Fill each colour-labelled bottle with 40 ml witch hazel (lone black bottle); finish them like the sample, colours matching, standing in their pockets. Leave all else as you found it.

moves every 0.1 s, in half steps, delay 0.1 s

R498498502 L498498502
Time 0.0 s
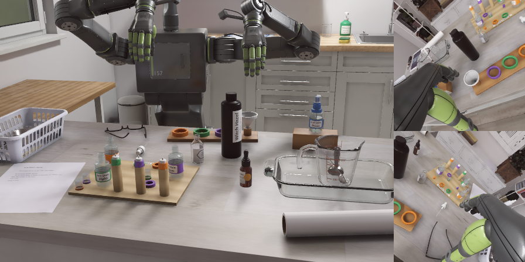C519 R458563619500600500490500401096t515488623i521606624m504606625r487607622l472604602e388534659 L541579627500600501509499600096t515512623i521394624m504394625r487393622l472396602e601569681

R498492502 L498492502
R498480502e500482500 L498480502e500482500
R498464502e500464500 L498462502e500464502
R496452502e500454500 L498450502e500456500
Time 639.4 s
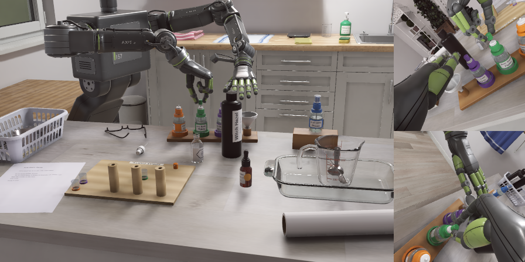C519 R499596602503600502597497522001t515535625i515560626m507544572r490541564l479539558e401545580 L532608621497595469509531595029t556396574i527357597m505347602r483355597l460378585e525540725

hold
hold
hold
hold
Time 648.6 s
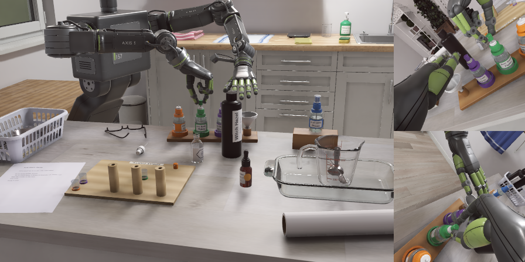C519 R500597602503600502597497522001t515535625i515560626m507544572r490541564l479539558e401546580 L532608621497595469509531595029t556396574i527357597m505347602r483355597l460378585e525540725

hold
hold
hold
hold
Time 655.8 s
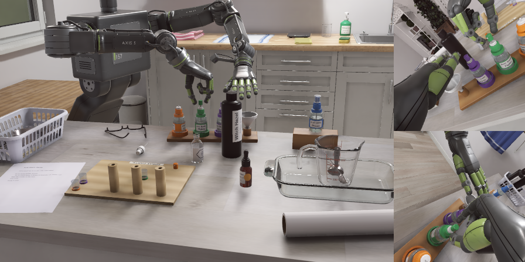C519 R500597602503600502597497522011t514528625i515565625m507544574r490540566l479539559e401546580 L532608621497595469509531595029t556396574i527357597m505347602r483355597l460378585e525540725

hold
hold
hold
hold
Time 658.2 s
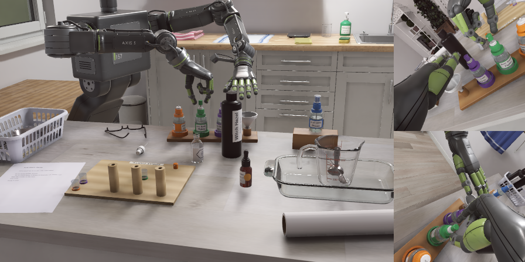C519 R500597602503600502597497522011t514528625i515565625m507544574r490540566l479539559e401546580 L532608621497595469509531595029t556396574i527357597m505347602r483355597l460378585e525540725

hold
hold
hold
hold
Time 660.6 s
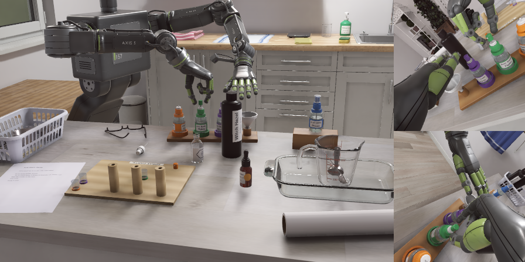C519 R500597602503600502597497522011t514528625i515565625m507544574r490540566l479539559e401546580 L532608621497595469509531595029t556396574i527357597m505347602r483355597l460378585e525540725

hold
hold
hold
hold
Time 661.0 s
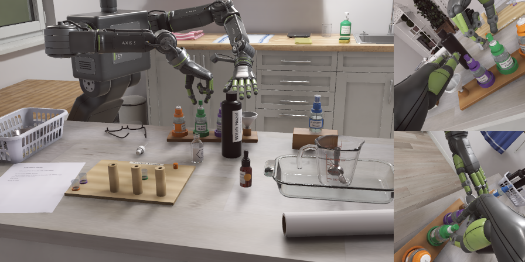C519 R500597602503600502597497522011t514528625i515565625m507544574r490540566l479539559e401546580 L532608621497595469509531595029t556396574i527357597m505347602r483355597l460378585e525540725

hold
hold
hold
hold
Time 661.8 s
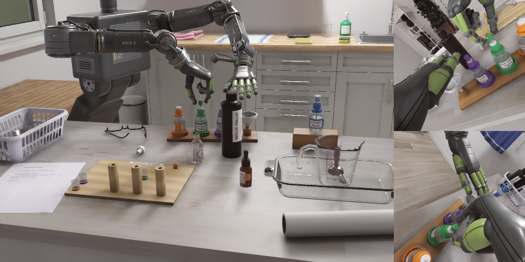C519 R500597602503600502597497522011t514528625i515565625m507544574r490540566l479539559e401546580 L532608621497595469509531595029t556396574i527357597m505347602r483355597l460378585e525540725

hold
hold
hold
hold
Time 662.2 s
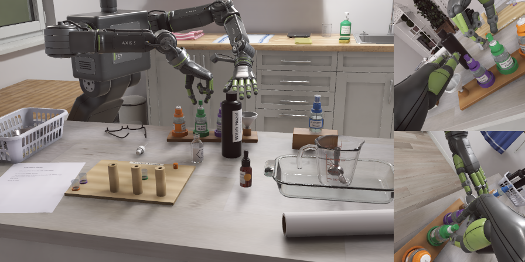C519 R500597602503600502597497522011t514528625i515565625m507544574r490540566l479539559e401546580 L532608621497595469509531595029t556396574i527357597m505347602r483355597l460378585e525540725

hold
hold
hold
hold
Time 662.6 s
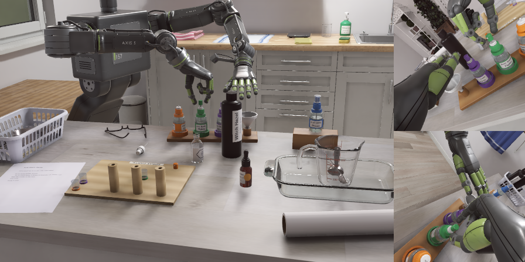C519 R500597602503600502597497522011t514528625i515565625m507544574r490540566l479539559e401546580 L532608621497595469509531595029t556396574i527357597m505347602r483355597l460378585e525540725

hold
hold
hold
hold
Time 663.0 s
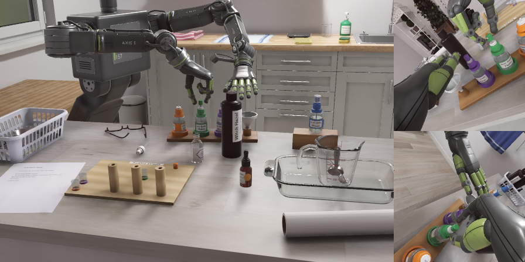C519 R500597602503600502597497522011t514528625i515565625m507544574r490540566l479539559e401546580 L532608621497595469509531595029t556396574i527357597m505347602r483355597l460378585e525540725

hold
hold
hold
hold
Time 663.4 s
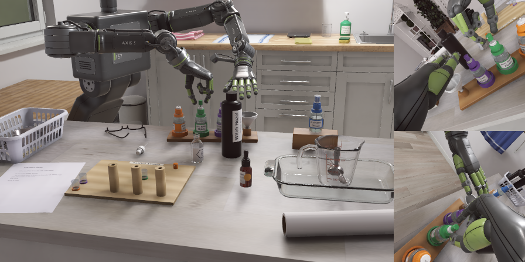C519 R500597602503600502597497522011t514528625i515565625m507544574r490540566l479539559e401546580 L532608621497595469509531595029t556396574i527357597m505347602r483355597l460378585e525540725

hold
hold
hold
hold
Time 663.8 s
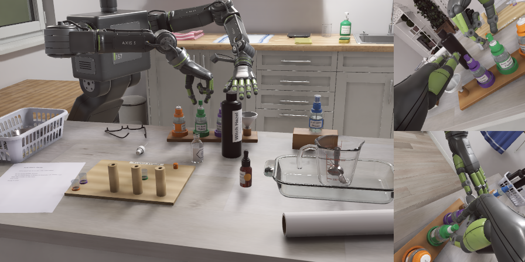C519 R500597602503600502597497522011t514528625i515565625m507544574r490540566l479539559e401546580 L532608621497595469509531595029t556396574i527357597m505347602r483355597l460378585e525540725

hold
hold
hold
hold
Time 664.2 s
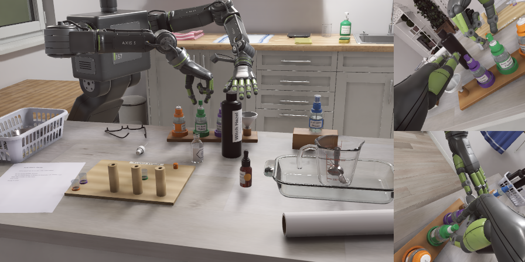C519 R500597602503600502597497522011t514528625i515565625m507544574r490540566l479539559e401546580 L532608621497595469509531595029t556396574i527357597m505347602r483355597l460378585e525540725

hold
hold
hold
hold
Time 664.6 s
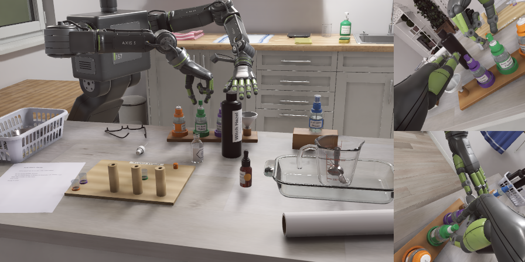C519 R500597602503600502597497522011t514528625i515565625m507544574r490540566l479539559e401546580 L532608621497595469509531595029t556396574i527357597m505347602r483355597l460378585e525540725

hold
hold
hold
hold
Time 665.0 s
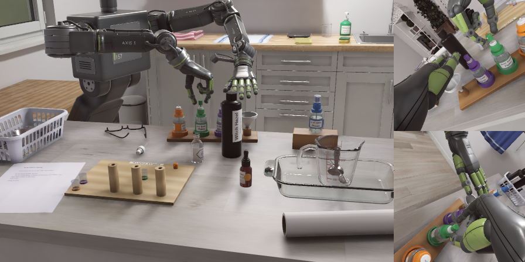C519 R500597602503600502597497522011t514528625i515565625m507544574r490540566l479539559e401546580 L532608621497595469509531595029t556396574i527357597m505347602r483355597l460378585e525540725

hold
hold
hold
hold
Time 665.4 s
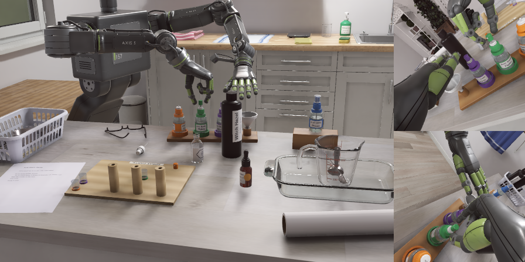C519 R500597602503600502597497522011t514528625i515565625m507544574r490540566l479539559e401546580 L532608621497595469509531595029t556396574i527357597m505347602r483355597l460378585e525540725

hold
hold
hold
hold
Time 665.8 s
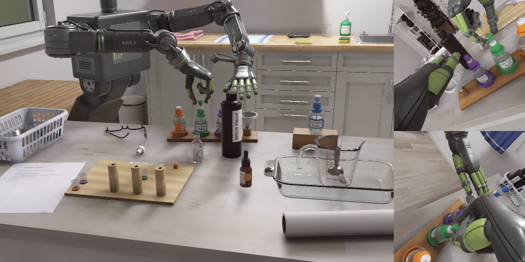C519 R500597602503600502597497522011t514528625i515565625m507544574r490540566l479539559e401546580 L532608621497595469509531595029t556396574i527357597m505347602r483355597l460378585e525540725

hold
hold
hold
hold
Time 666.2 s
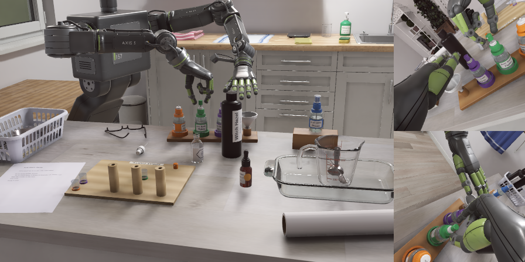C519 R500597602503600502597497522011t514528625i515565625m507544574r490540566l479539559e401546580 L532608621497595469509531595029t556396574i527357597m505347602r483355597l460378585e525540725

hold
hold
hold
hold
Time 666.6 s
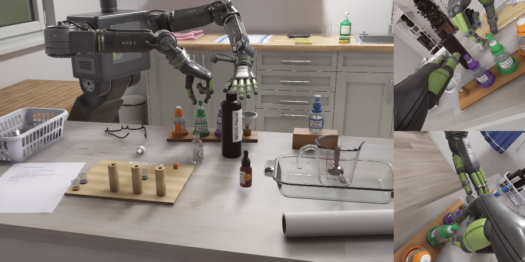C519 R500597602503600502597497522011t514528625i515565625m507544574r490540566l479539559e401546580 L532608621497595469509531595029t556396574i527357597m505347602r483355597l460378585e525540725

hold
hold
hold
hold
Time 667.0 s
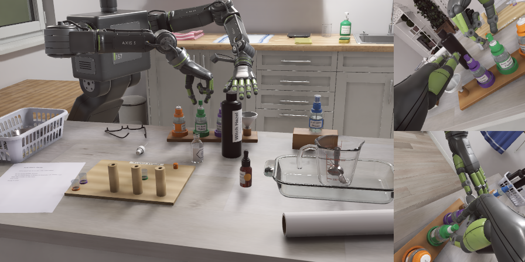C519 R500597602503600502597497522011t514528625i515565625m507544574r490540566l479539559e401546580 L532608621497595469509531595029t556396574i527357597m505347602r483355597l460378585e525540725

hold
hold
hold
hold
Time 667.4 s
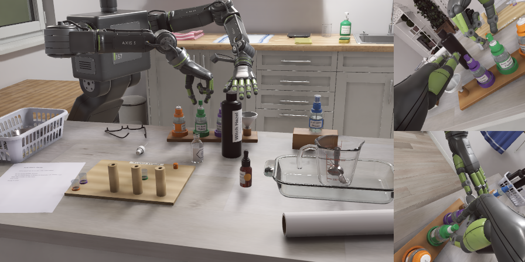C519 R500597602503600502597497522011t514528625i515565625m507544574r490540566l479539559e401546580 L532608621497595469509531595029t556396574i527357597m505347602r483355597l460378585e525540725

hold
R498496502
R498486502
R498474500 L496496502
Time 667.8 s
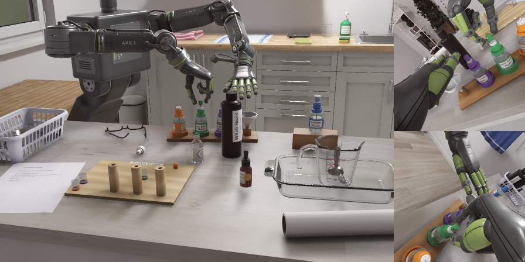C519 R499597602503600502597497522011t514528625i515565625m507544574r490540566l479539559e401545580 L532608621497595469509531595029t556396574i527357597m505347602r483355597l460378585e525540725

R497460492 L490492499500498500500
R494452483 L479488494502496500500
R490460471 L462480487506492499500
R487476459 L447474480508488499500
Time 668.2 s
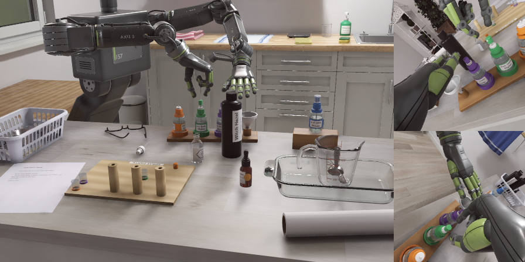C519 R499590600503600502597497522011t514528625i515565625m507544574r490540566l479539559e400543580 L530607620497595470508530595029t556396574i527357597m505347602r483355597l460378585e524537724

R480484436e486500498 L430476472510486499500
R475484414498500500500e484500498 L419482468510484501500
R472486405 L413496466512484501500
R475490410 L415512468512484501500
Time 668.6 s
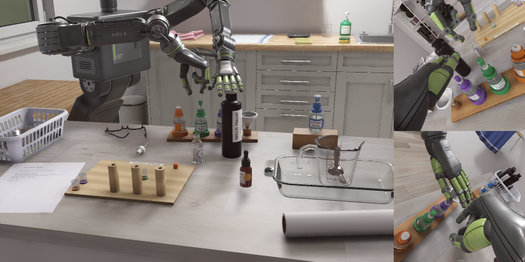C519 R495585586503600502597497522011t514528625i515565625m507544574r490540566l479539559e396543580 L516603614500597476498524597029t556396574i527357597m505347602r483355597l460378585e511520711

R480496432500500502500 L441516477508488499500
R486502455 L469514490504492500500e463496464
R494500468 L482512498504494500500e483504480
R494502470 L482514498504494500500
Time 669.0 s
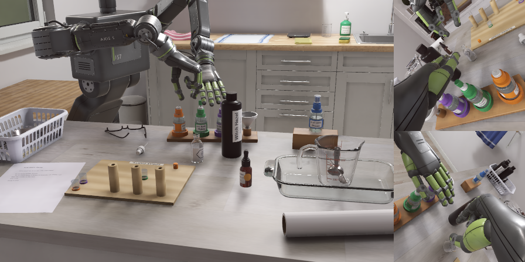C519 R490585570502600502597498522011t514528625i515565625m507544574r490540566l479539559e395545579 L504605609502598483489517598029t556396574i527357597m505347602r483355597l460378585e496513698

R490504467 L477516495504494500500
R482518452498502500500 L477518493502496500500e489514479
R478538434 L479524493e504524483
R482550436 L486528498500498500500e511528489
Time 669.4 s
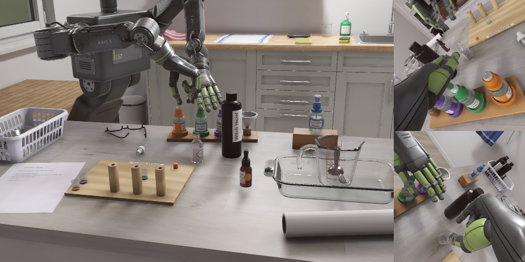C519 R488587561502600501598498522011t514528625i515565625m507544574r490540566l479539559e395547579 L499609607503599486485515598029t556396574i527357597m505347602r483355597l460378585e493514694

R488550449 L496526502e515528494
R486556451498500502500 L500516504e512520497
R484566448 Le504510498
R484570450 L499498504500500500500
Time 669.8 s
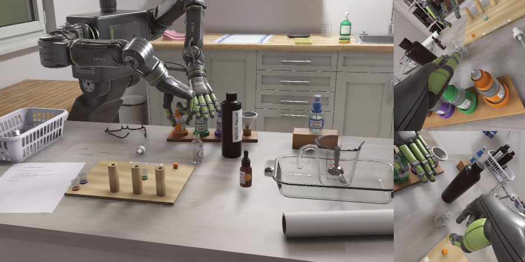C519 R484599547501600501598499521011t514528625i515565625m507544574r490540566l479539559e398553579 L498615606503599486484514598029t556396574i527357597m505347602r483355597l460378585e496519693

R484564456
R490548469
R494530483
R497514494
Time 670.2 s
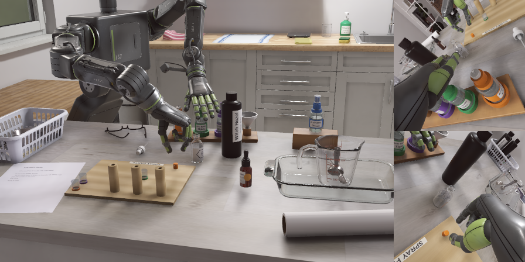C519 R481614537501600501598499521011t514528625i515565625m507544574r490540566l479539559e405560580 L498615606503599486484514598029t556396574i527357597m505347602r483355597l460378585e496519693

hold
hold
hold
hold
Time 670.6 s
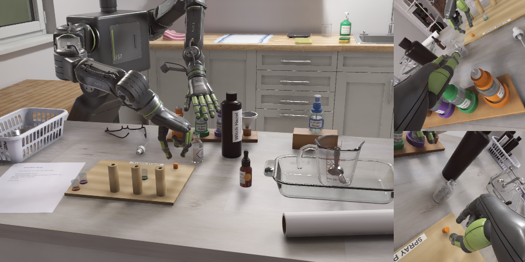C519 R481616536500600501598499522011t514528625i515565625m507544574r490540566l479539559e406561581 L498615607503599486484514598029t556396574i527357597m505347602r483355597l460378585e496519693

hold
R499494506
hold
hold
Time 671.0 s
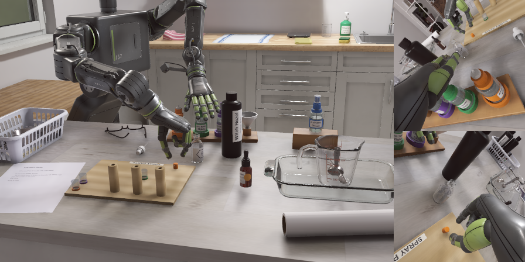C519 R481616536500600501598499521011t514528625i515565625m507544574r490540566l479539559e406561581 L498615606503599486484514598029t556396574i527357597m505347602r483355597l460378585e496519693

hold
hold
hold
hold
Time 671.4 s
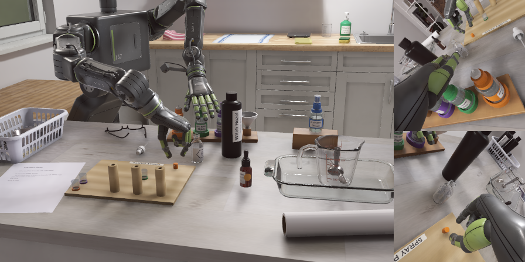C519 R481615536500600500598499521011t514528625i515565625m507544574r490540566l479539559e406561581 L498615606503599486484514598029t556396574i527357597m505347602r483355597l460378585e496519693

hold
hold
hold
hold
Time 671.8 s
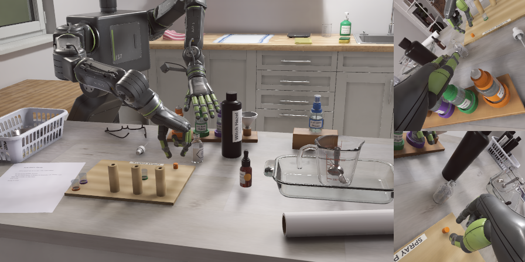C519 R481615536500600500598499521011t514528625i515565625m507544574r490540566l479539559e406561581 L498615606503599486484514598029t556396574i527357597m505347602r483355597l460378585e496519693

hold
hold
L502500502
L504502501e504508498
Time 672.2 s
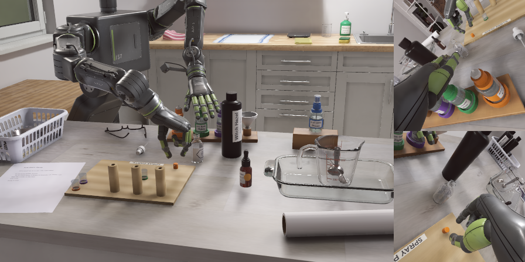C519 R481615536500600500598499521011t514528625i515565625m507544574r490540566l479539559e406561581 L498615606503599486484514598029t556396574i527357597m505347602r483355597l460378585e496519693

L502504502e508512497
L500504502e508512499
L499506504e508514499
L499508504e508514499
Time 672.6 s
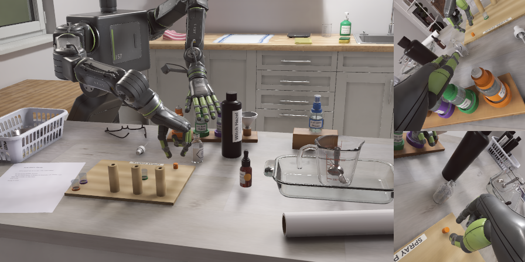C519 R481615536500600500598499521011t514528625i515565625m507544574r490540566l479539559e406561581 L498616606503599486484514598029t556396574i527357597m505347602r483355597l460378585e498521693

L499508504e508514497
L499508504e508516497
L499512504e508518499
L500514504e510520499
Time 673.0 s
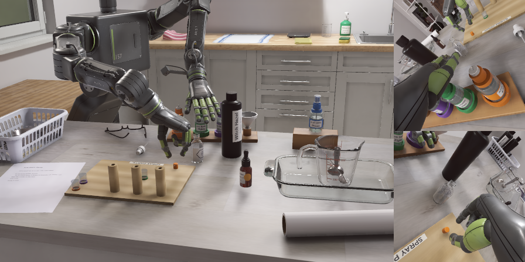C519 R481615536501600500598499521011t514528625i515565625m507544574r490540566l479539559e406561581 L498618606503599486484514598029t556396574i527357597m505347602r483355597l460378585e500524693

L500516504e510520497
L499518504e510522497
L499522504e510524499
L499524506e512526499
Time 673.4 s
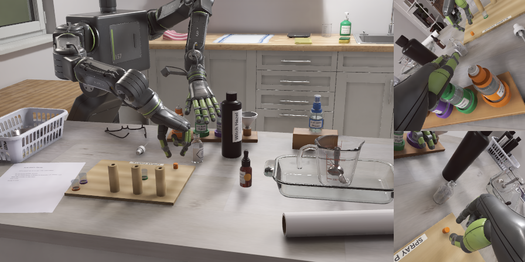C519 R481615536501600500598499521011t514528625i515565625m507544574r490540566l479539559e406561581 L498618606503599485484515598029t556396574i527357597m505347602r483355597l460378585e502526694

L499528506e512528497
L499530506e510526497
L500498502500500500500e496498497
hold
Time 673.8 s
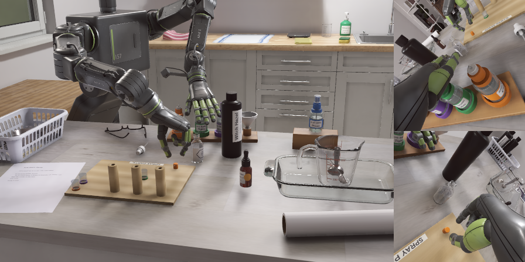C519 R481615536501600500598499521011t514528625i515565625m507544574r490540566l479539559e407561581 L499619606504599484484516597029t556396574i527357597m505347602r483355597l460378585e504529695

hold
hold
hold
hold
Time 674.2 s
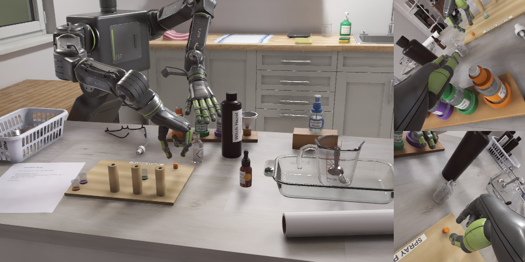C519 R481615536500600501598499521011t514528625i515565625m507544574r490540566l479539559e406561581 L499618605504599484484516597029t556396574i527357597m505347602r483355597l460378585e504527695

L500496504
L500490504e496494499
L499482504e496490502
L499474504e494486503
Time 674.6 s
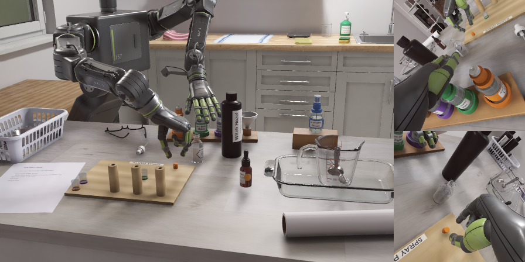C519 R481615536500600500598499521011t514528625i515565625m507544574r490540566l479539559e406561581 L499618606504599485484516597029t556396574i527357597m505347602r483355597l460378585e504527696

L499480504e494488501
hold
hold
hold
